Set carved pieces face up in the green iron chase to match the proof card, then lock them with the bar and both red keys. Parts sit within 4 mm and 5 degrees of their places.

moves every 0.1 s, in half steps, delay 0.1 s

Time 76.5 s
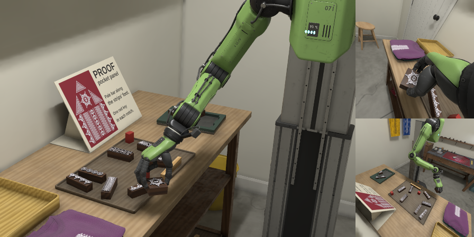C522 R490684570503598479406495465052t515513624i524580625m507581625r490542556e538625658

B491500502
B481500504
B470500506
B460500508
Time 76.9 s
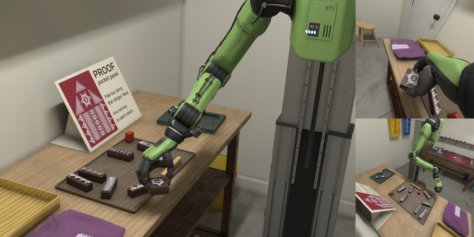C522 R492685572503598479407495464052t515513624i524580625m507581625r490542556e539625661

B451500510
B444499512
B438499514
B433499514
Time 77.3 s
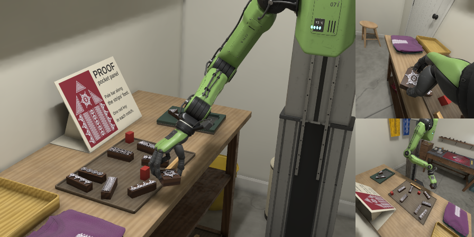C522 R501684587503598479408495462052t515513624i524580625m507581625r490542556e546625676

B430499514
B429499515
B430499515
B431499515
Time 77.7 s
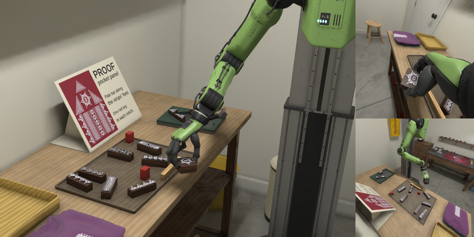C522 R514684608504598479410495458052t515513624i524580625m507581625r490542556e555625699

B434499514
B440499513
B447500511
B454500510
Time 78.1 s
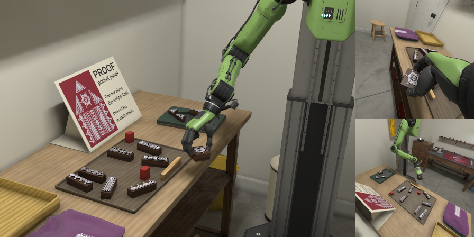C522 R526684629505598479411495454052t515513624i524580625m507581625r490542556e563625722

B463500509
B473500508
B483500504
B493500500
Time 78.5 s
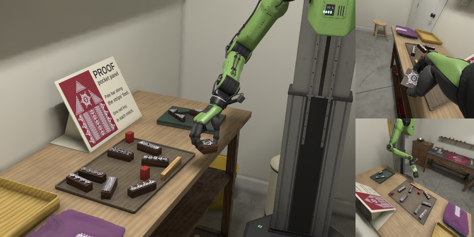C522 R533684642505598479413495452052t515513624i524580625m507581625r490542556e567625735

B499500494
B501500484
B500500472
B500500461
